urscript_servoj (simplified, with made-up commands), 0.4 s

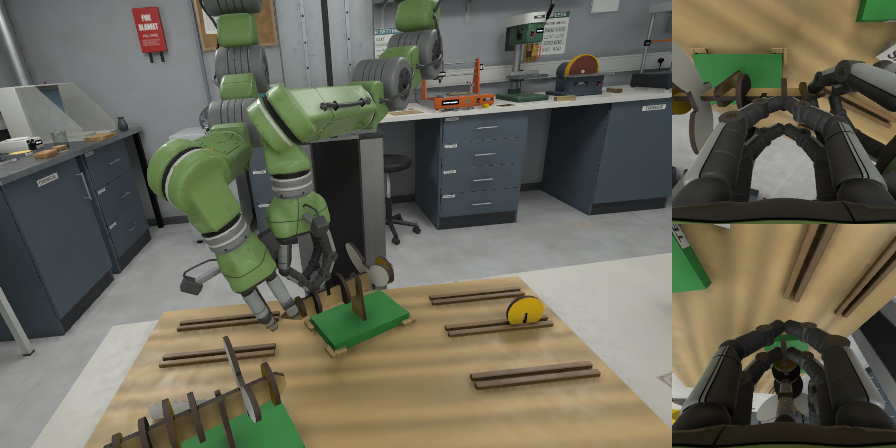R joints 2 4 40 49 154 126 -65, 512 -139 90, -13 31 -94, -94 -35 1, 0, tips 19 -6 146, 18 7 146, -18 9 147, -18 -9 148. L joints -37 9 53 31 140 117 -70, 475 -94 127, -3 3 -100, 39 -92 -4, 0, tips 19 5 146, 18 -7 146, -18 -5 147, -18 6 146. Torso joints 774. Base. Camera 1011 -63 442, -92 4 -39, 7 99 -8
right: servoj([0.0395, 0.0720, 0.7004, 0.8560, 2.6811, 2.1972, -1.1278])
right: rq_move(255)
right: set_thumb([0.019, -0.006, 0.146])
right: set_index([0.018, 0.007, 0.146])
right: set_middle([-0.018, 0.009, 0.147])
right: set_ring([-0.018, -0.009, 0.148])
left: servoj([-0.6388, 0.1563, 0.9327, 0.5371, 2.4480, 2.0501, -1.2196])
left: rq_move(255)
left: set_thumb([0.019, 0.005, 0.146])
left: set_index([0.018, -0.007, 0.146])
left: set_middle([-0.018, -0.005, 0.147])
left: set_ring([-0.018, 0.006, 0.146])
set_torso([0.774])
set_base([0.000, 0.000, 0.0000])

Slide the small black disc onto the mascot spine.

right: servoj([0.0402, 0.0694, 0.7036, 0.8575, 2.6799, 2.2014, -1.1311])
right: set_thumb([0.019, -0.003, 0.145])
right: set_index([0.018, 0.004, 0.144])
right: set_middle([-0.018, 0.003, 0.145])
right: set_ring([-0.018, 0.000, 0.145])
left: servoj([-0.6370, 0.1597, 0.9664, 0.5266, 2.4244, 2.0944, -1.2464])
left: rq_move(232)
left: set_thumb([0.019, 0.013, 0.146])
left: set_index([0.018, -0.014, 0.147])
left: set_middle([-0.018, -0.014, 0.147])
left: set_ring([-0.018, 0.014, 0.146])
set_base([0.000, 0.000, 0.0001])
